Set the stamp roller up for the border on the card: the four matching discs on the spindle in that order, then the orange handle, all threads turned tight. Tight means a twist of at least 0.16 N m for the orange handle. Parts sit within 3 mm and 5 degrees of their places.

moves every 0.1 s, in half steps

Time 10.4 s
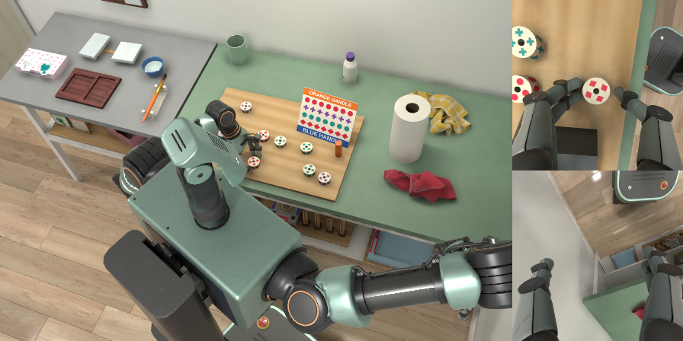C556 R570840373500600500427500568126t500425646i512574647m488574647e569713334 L450871503529595491469500405047t500533645i512469647m488469646e376812453

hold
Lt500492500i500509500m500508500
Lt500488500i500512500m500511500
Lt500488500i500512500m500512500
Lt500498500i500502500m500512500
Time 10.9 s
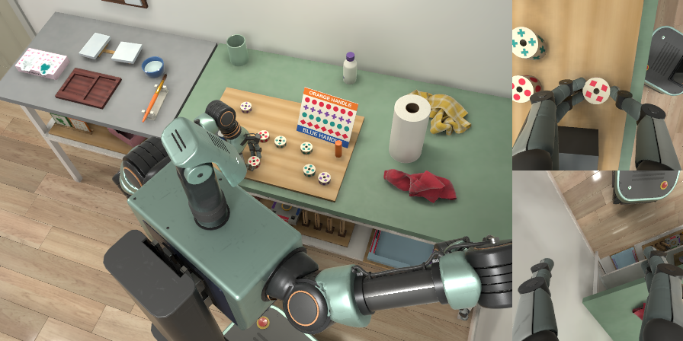C556 R570840374500600500427500568126t500425646i512574647m488574647e569713334 L450871504529595492469501405034t500525646i512476648m488473647e376812453

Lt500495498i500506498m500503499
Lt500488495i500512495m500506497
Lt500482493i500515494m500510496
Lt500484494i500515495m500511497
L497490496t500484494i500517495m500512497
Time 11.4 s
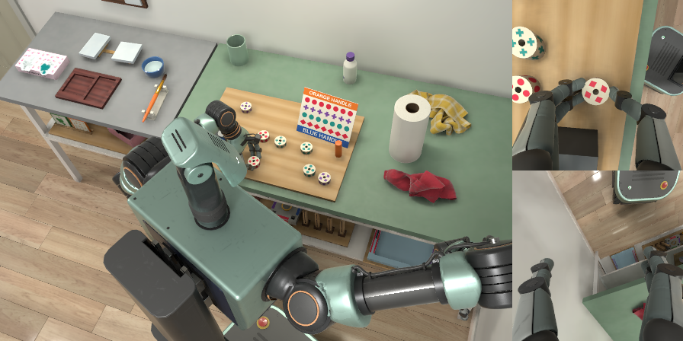C556 R570840374500600500427500568126t500425646i512574647m488574647e569713334 L450871503529595491469501405030t500523645i512476646m488475646e376812453

L495472497
L489446506498508500500t500487496i500515496m500509498
L479424516498518500500t500489497i500512497m500506499
L468410525500526498500
L460406526500532498500
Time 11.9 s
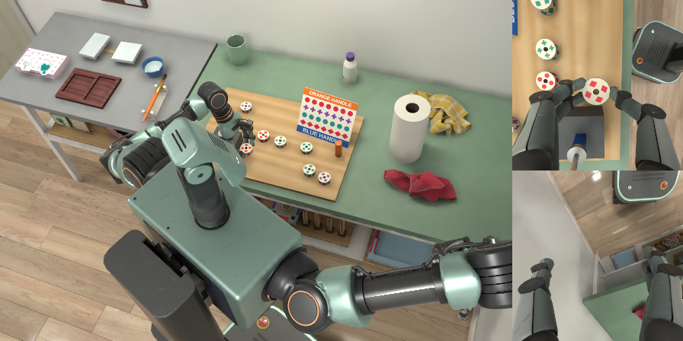C556 R570840374500600500427500568126t500425646i512574647m488574647e569713334 L446856506528595487458500409031t500523645i512476647m488475646e369802462

L458404526500534500500t500488496i500513496m500507498
L459402528500536500500t500489497
L457410531500536500500
L452420536500536500500i500512497
L450440538498534500500m500506499
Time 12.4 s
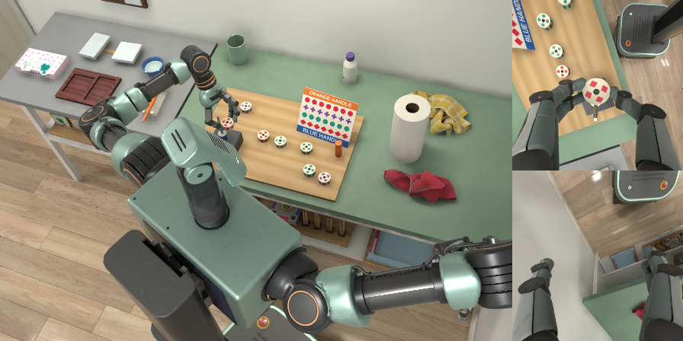C556 R570840374500600500427500568126t500425646i512574647m488574647e569713334 L434832515522595479431500428031t500524645i512476646m488476646e361779475

L453460540498530500500t500488496
L461484532500522500500t500487496i500513497
L477506517500514500500t500488496i500512496
L489512504
L496508499
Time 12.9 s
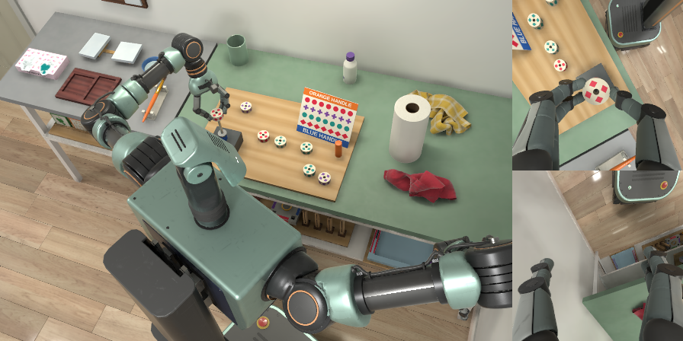C556 R570840374500600500427500568126t500425646i512574647m488574647e569713334 L426828522518595474419500441031t500523645i512476647m488475646e363778478

L498506498t500488496i500513496m500507498
Lt500486496i500514496m500509498
Lt500484495i500516496m500510498
Lt500484494i500516495m500510497
L500504498
L498506500
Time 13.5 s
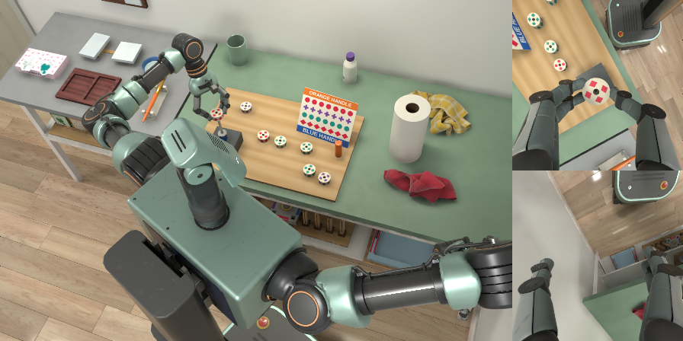C556 R570840373500600500427500568126t500425646i512574647m488574647e569713334 L426828522518595475419500441030t500523645i512476646m488476646e363778478

L496512503
L495516505
L494522503
L496532503
L500530500t500486496i500514497m500507499
